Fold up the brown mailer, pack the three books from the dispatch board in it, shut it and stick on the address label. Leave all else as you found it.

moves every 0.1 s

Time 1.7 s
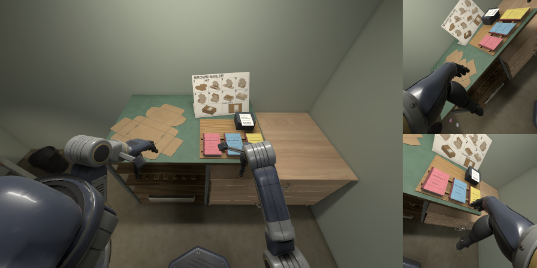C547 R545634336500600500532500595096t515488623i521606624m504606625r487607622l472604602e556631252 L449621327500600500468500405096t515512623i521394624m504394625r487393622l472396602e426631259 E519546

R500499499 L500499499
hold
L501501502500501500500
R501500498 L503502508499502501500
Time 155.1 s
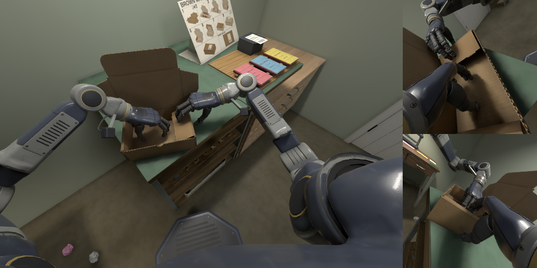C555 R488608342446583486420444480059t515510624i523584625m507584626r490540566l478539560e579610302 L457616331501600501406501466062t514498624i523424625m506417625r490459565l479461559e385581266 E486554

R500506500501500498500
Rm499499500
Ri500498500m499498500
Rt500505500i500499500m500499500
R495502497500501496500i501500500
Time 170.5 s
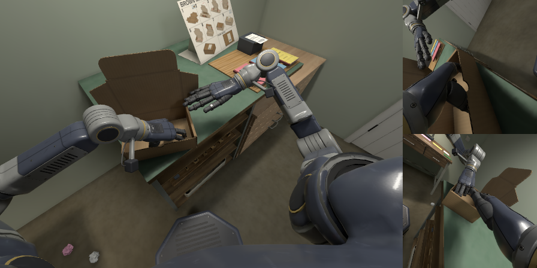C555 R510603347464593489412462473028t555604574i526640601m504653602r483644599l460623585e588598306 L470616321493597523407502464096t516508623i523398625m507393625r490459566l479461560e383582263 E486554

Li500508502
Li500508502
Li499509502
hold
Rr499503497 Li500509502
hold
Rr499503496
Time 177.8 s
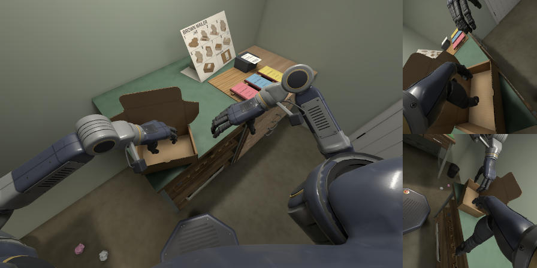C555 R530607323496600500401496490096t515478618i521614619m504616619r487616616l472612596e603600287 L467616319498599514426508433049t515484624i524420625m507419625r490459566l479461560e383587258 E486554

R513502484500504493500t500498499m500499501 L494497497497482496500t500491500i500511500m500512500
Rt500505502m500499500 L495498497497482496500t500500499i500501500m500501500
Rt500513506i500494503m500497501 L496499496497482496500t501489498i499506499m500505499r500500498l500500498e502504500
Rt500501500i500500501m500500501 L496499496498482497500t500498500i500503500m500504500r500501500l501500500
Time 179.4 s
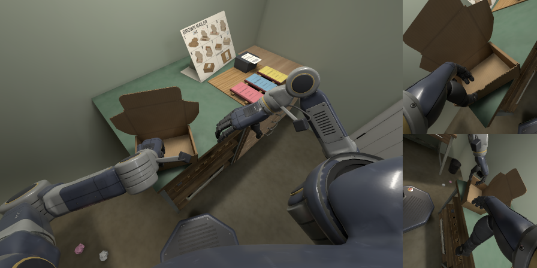C555 R532607321499600500400499492096t515479618i521614619m504615620r487615616l472613596e605599284 L464624311498600508522508403031t515476624i524430626m506430625r490460566l478461560e398602267 E486554

L500544498e496510482
L500541498e494505485
L499521498
hold
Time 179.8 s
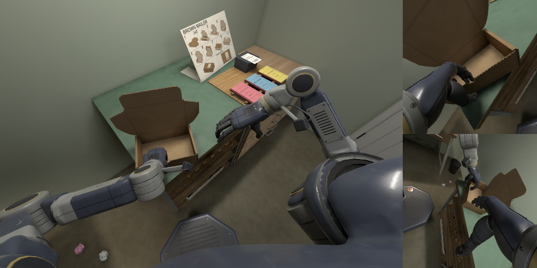C555 R533607321499600500400499492096t515479618i521614619m504615620r487615616l472613596e605599285 L464639310498600508525509404031t515476624i524430626m506430625r490460566l478461560e397605261 E486554

L500499499
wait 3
R500499499 L500500499
R501499499
hold
hold
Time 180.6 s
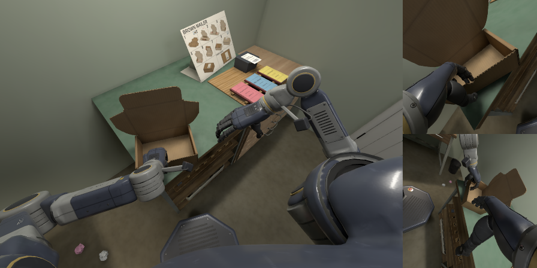C555 R533607321499600500400499492096t515479618i521614619m504615620r487615616l472613596e605599284 L464639310498600508525509403031t515476624i524430626m506430625r490460566l478461560e397605261 E486554

hold
Lt500494500i500506500m500505500
hold
Li500507500m500505500
Lt500496500i500507500m500505500
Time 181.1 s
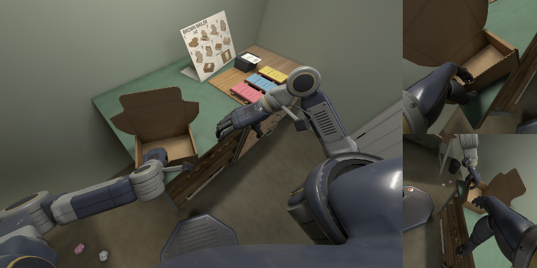C555 R533607321499600500400499492096t515479618i521614619m504615620r487615616l472613596e605599284 L464639310498600508525509403019t515470624i524437626m506435625r490460566l478461560e397605261 E486554

Lt500496500i500507500m500505500
Lt500496500i500507500m500505500
Lt500495500i500507500m500505500
Lt500495500i500507499m500505500
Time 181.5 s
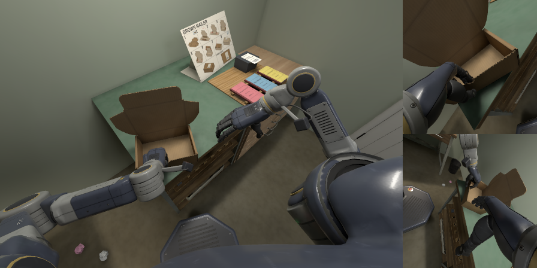C555 R533607321499600500400499492096t515479618i521614619m504615620r487615616l472613596e605599284 L464639310498600508525509403006t515465625i524445626m506442626r490460566l478461560e397605261 E486554

Lt500495500m500505500
Lt500495500i499502499m500505500
Lt499500500m500505500
Lt501489496i498506498m500504497r500500499l501500499
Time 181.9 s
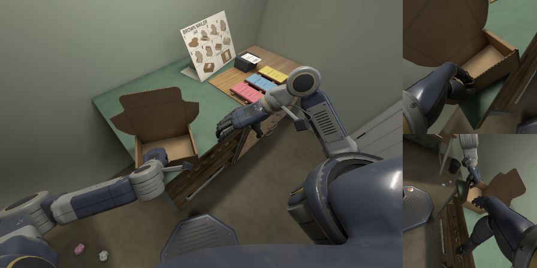C555 R533607321499600500400499492096t515479618i521614619m504615620r487615616l472613596e605599285 L464639310498600508525509403001t515463625i524447626m506447626r490460566l478461560e397605261 E486554

Lt502478490i497513495m499508494r500500497l501500497
Lt504468484i496517492m499512491
Lt504470485m499512493r500500497l501500497
R495499507 L498499504i496518492m499513493r500500497l501500497
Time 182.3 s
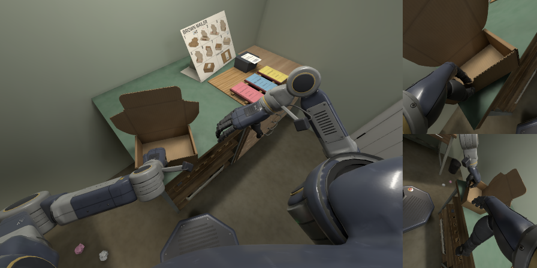C555 R533607321499600500400499492096t515479618i521614619m504615620r487615616l472613596e605599284 L464639310498600508525509403000t515460624i518448625m507448624r490460563l479461557e397605261 E486554

R487499525 L493499513i500518492
R480500540e488485535 L489499520m501512493r500500497l500500498
R477500545e485483537 L488498523t502470485i495516492m504510494l500500498
R482500535e486487528 L489498522t500470485r500499497l500499498
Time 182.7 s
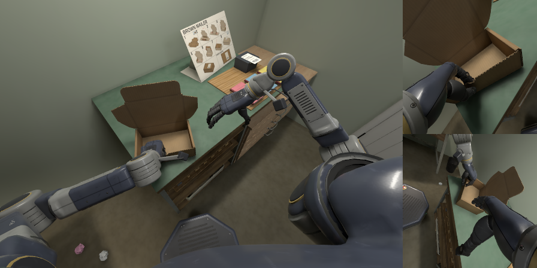C555 R524607338500600499400500491096t515479618i521614619m504615620r487615616l472613596e600594297 L460639319498600508525508403000t518461624i525449626m508448624r490460559l479461553e395603261 E486554

R491499516 L489498521
L489498520
L490498521r500499498l500499499
R500499499501500500500 L492498517
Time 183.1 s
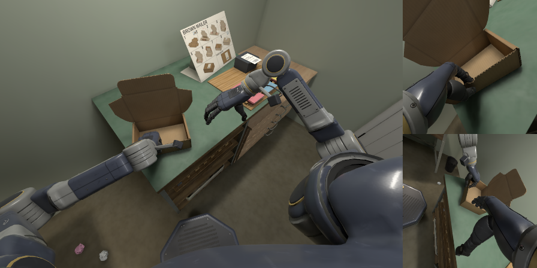C555 R523607341499600500400499492096t515479618i521614619m504615620r487615616l472613596e598593301 L455639329498600508525508403000t517460624i524448626m508448624r490459557l479459552e394601262 E486554

R500500500 L495499509
Lr499499499l500499499
hold
hold
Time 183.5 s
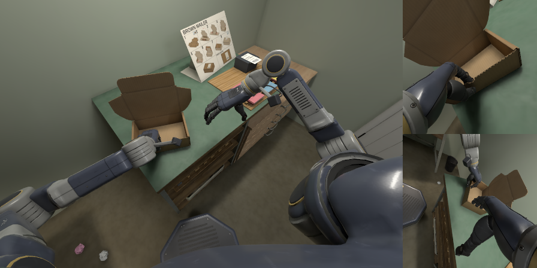C555 R523607341500600500400500491096t515479618i521614619m504615620r487615616l472613596e598593301 L455639330498600508525508403000t517460624i524448626m508448624r490458556l478458551e394601262 E486554

hold
hold
L501499498e499497502
hold
hold
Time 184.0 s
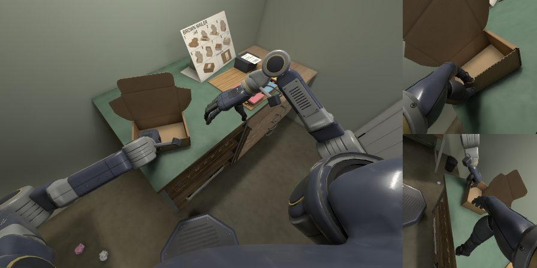C555 R523607341500600500400500491096t515479618i521614619m504615620r487615616l472613596e598593301 L455639330498600508525508403000t517460624i524448626m508448624r490458556l478458551e394600262 E486554

hold
B500499501
Lt499471485m497511494r500499500 B500495503
L500500499 B501488507
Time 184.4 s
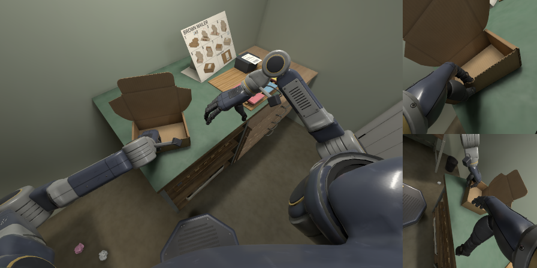C555 R524607341500600500400500491096t515479618i521614619m504615620r487615616l472613596e599593300 L455639330498600508525508403000t516460624i524448626m507448624r490457556l478458551e394600263 E486554

B502481512
B502474516
B503468519
Lm499510495 B504462523
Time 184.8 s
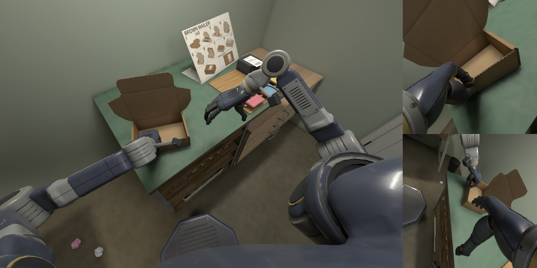C555 R523607341500600500400500491096t515479618i521614619m504615620r487615616l472613596e599593301 L455639330498600508525509403000t516460624i524448626m506448624r490457556l478458551e394600263 E486554

B504457527
B504452530
B505447532
B506443534
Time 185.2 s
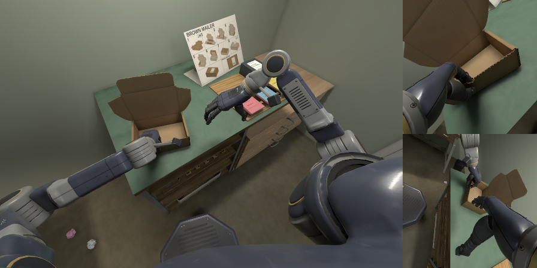C555 R523607341500600500400500491096t515479618i521614619m504615620r487615616l472613596e597593299 L455639330498600508525509403000t516460624i524448626m504448624r490457556l478458551e392600263 E486554

B506440537
Lt499472486m501510495 B507437539
B507435540
B508433541
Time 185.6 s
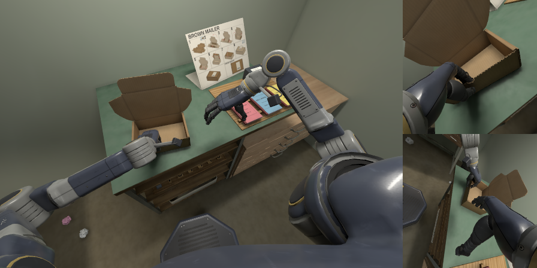C555 R523607341500600500400500491096t515479618i521614619m504615620r487615616l472613596e596593298 L455639330498600508525509403000t516460624i524448626m505448624r490457556l478458551e391600263 E486554

B508432542
B507431542
B507432542
B507433542
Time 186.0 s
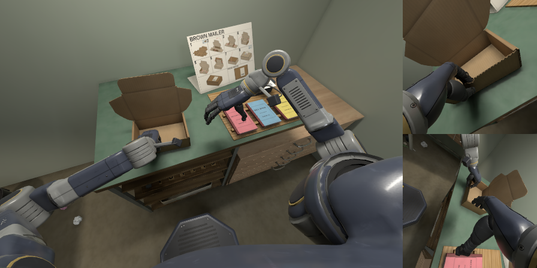C555 R523607341499600500400499491096t515479618i521614619m504615620r487615616l472613596e596593298 L455639330498600508525509403000t516460624i524448626m505448624r490457556l478458551e390600263 E486554

B507435540
B507437539
B507440537
B506443535
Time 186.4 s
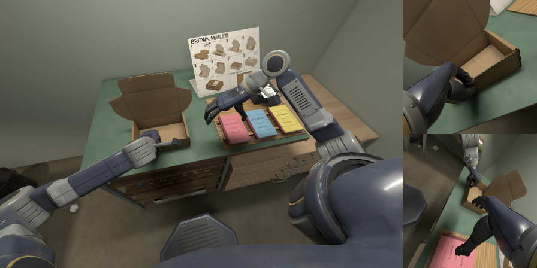C555 R523607341499600500400499491096t515479618i521614619m504615620r487615616l472613596e596593298 L455639330498600508525509403000t516460624i524448626m505448624r490457556l478458551e391600263 E486554

B505447532
B505452529
B504457526
B503463523
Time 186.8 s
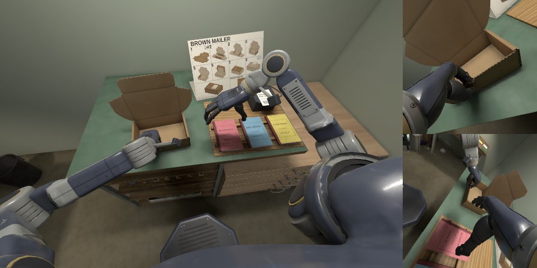C555 R523607341499600500400499491096t515479618i521614619m504615620r487615616l472613596e596593299 L455639330498600508525509403000t516460624i524448626m505448624r490457556l478458551e391600263 E486554

B503469520
B502475516
Lt498472486i495517492 B501481511
B501488507
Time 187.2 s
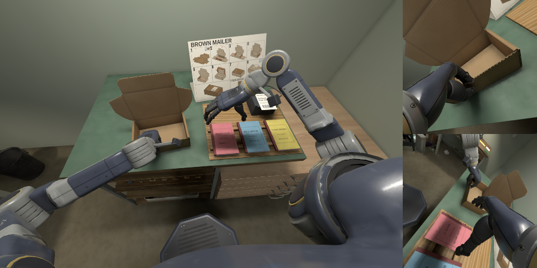C555 R523607341499600500400499491096t515479618i521614619m504615620r487615616l472613596e597593300 L455639330498600508525509404000t516460624i526449625m505448624r490457556l478458551e392600262 E486554

B501494503
Li493512495
Li493509496m500512494
Li494511495
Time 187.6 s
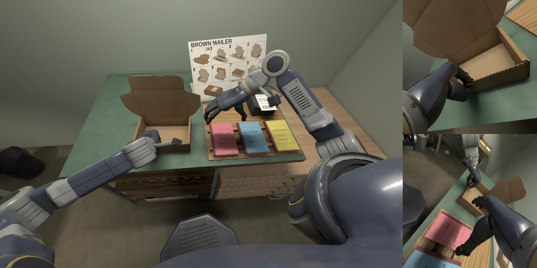C555 R523607341500600500400500491096t515479618i521614619m504615620r487615616l472613596e598593301 L455639330498600508525509403000t512460623i523450625m506446625r490457556l478458551e394600262 E486554

Lt503472487i496515493
hold
hold
Lt505473487i498517491m498513493
hold
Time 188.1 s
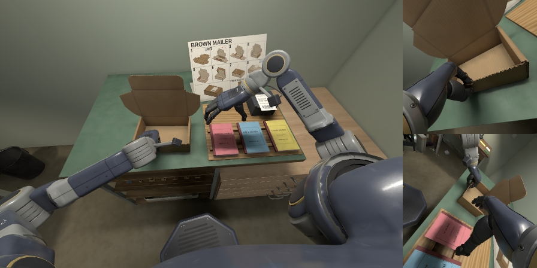C555 R523607341499600500400499491096t515479618i521614619m504615620r487615616l472613596e598593301 L455639330498600508525509403000t511460623i521450625m508446625r490457556l478458551e394600262 E486554

hold
L500501499t504476489i498514493m497512494
L500502499t502490497i499506498m498505498
Lt500501500i501499500m500499500
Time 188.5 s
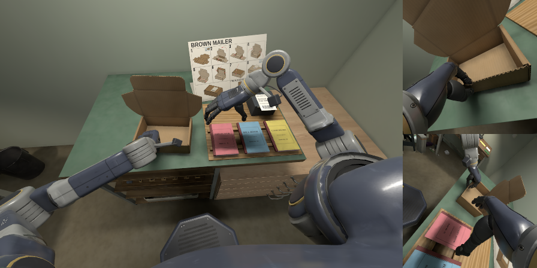C555 R523607341500600500400500491096t515479618i521614619m504615620r487615616l472613596e598593301 L455639330498600508525509404000t510460623i519450625m507446625r490457556l478458551e394600262 E486554

R500502499 L500497499t501502500i502498500m501498500
R501514501 L500478499t501502500i500497500m501497500
R502527502 L499459499t501503500i500496500m501496500e497485513
R503533502 L494455499500501497500t502510500i500488500m500491499r500502503l500501503e492483506
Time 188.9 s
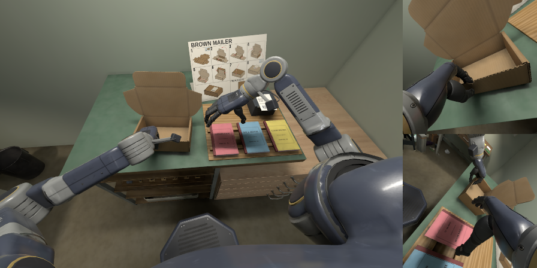C555 R524614342500600500400500492096t515479618i521614619m504615620r487615616l472613596e598596298 L455630330498600509525509404004t511463624i521446625m508442626r490457556l478458551e393597265 E486554

R503531502 L486461499501502494500t502517501i501482501m499484500r500503504e486488491
R501519501 L473471499501503490500t502523501i501475501m500483500r500502506l501502506e480497469
L462479499502504485500t502518500i502480500m499482500l500501503e479503449
L457483499502504483500m499489500l500500503e483506443
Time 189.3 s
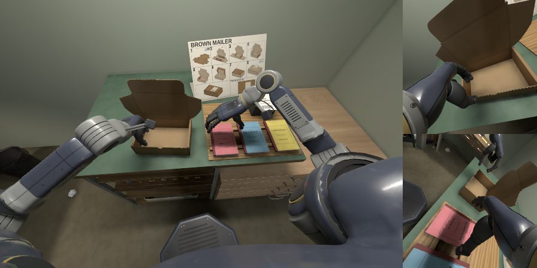C555 R525623343499600500400499491096t515479618i521614619m504615620r487615616l472613596e597600295 L445617330513599510522507403048t514486625i523421626m508423625r490460562l478460556e385595252 E486554

R499499498500500499500 L458484499503504483500m498494500r500500502l500500502e490506448
L459484501503504483500r500500502
L460485504502503483500r500500502
L461487510502502483500r500500502l501500501
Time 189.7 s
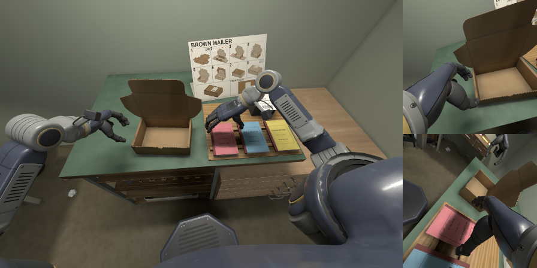C555 R525622343500600500400500492096t515479618i521614619m504615620r487615616l472613596e597600296 L430611331536593512518505402057t515490624i524417625m506417625r490460564l478460558e383597234 E486554

L463489516503500483500r500500502
L465491522503498483500
L467493527502497483500l500501501e501500514
L468494530502497483500e500497519
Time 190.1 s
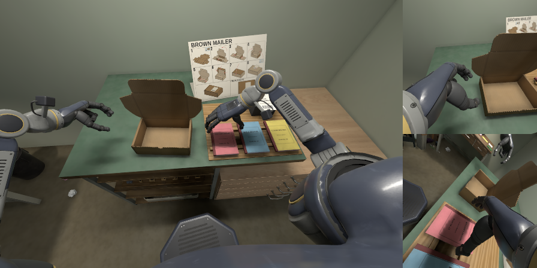C555 R525623343500600500400500492096t515479618i521614619m504615620r487615616l472613596e597600296 L412605341561578516521504402058t515490624i524417625m506417625r490460566l479460559e384599236 E486554

L468495530502496483500
L469495530502496483500
L471495528502496484500
L482497517502497491500
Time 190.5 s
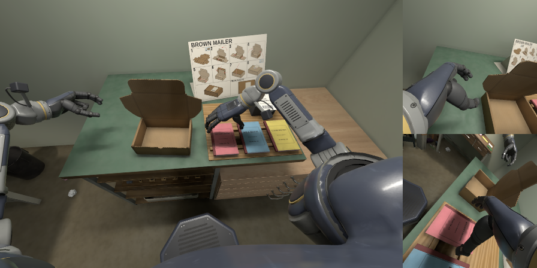C555 R525622342500600500400500492096t515479618i521614619m504615620r487615616l472613596e597600295 L401603353576562520525501403058t515490624i524417625m506417625r490460566l478461560e385597247 E486554

L494499505501498497500
hold
hold
hold
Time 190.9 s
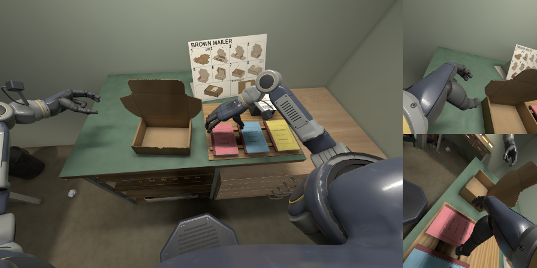C555 R525622342500600500400500492096t515479618i521614619m504615620r487615616l472613596e597600295 L398602357579557523527500404058t515490624i524417625m506417625r490460566l478461560e385597248 E486554

hold
R501500500
L501500500
R501499500
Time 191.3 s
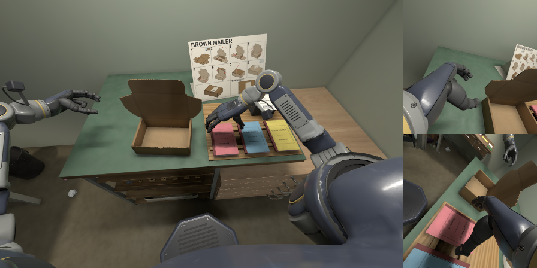C555 R525623343500600500400500491096t515479618i521614619m504615620r487615616l472613596e597600295 L398602357579557523528500404058t515490624i524417625m506417625r490460566l478461560e385597248 E486554

hold
hold
hold
R500519499
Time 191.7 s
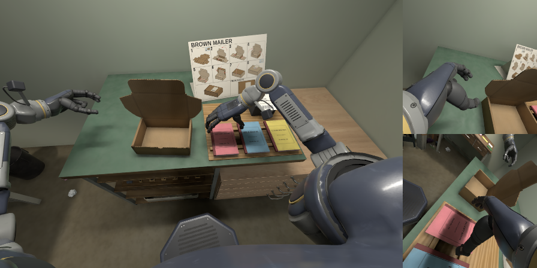C555 R525623343500600500400500491096t515479618i521614619m504615620r487615616l472613596e597600295 L398602357579557523528500404058t515490624i524417625m506417625r490460566l478461560e385597248 E486554

R501537499
R501540499e495516486
R501533500e497511489
R501526500e497509492
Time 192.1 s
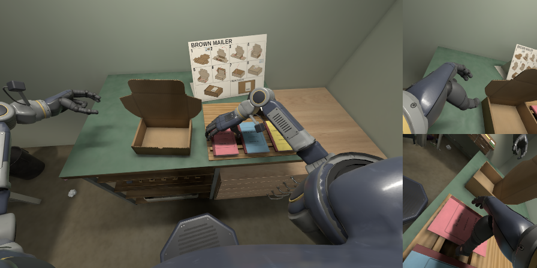C555 R525638343500600500400500492096t515479618i521614619m504615620r487615616l472613596e595607290 L398603357579557523528500404058t515490624i524417625m506417625r490460566l478461560e385597248 E486554

R500519499
R500510499
hold
hold
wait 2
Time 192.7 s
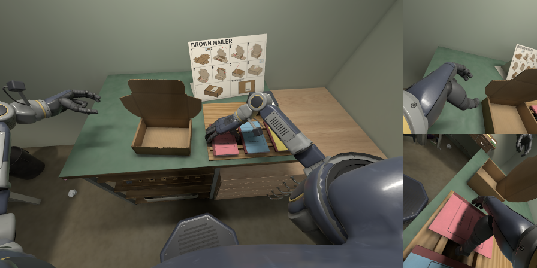C555 R525644343500600500400500491096t515479618i521614619m504615620r487615616l472613596e594609288 L398602357579557523528500404058t515490624i524417625m506417625r490460566l478461560e385597248 E486554

hold
R501499499
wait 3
Rt500504503i500493504m500495503r500496503l500496503
hold
Ri500492504m500495503r500495503
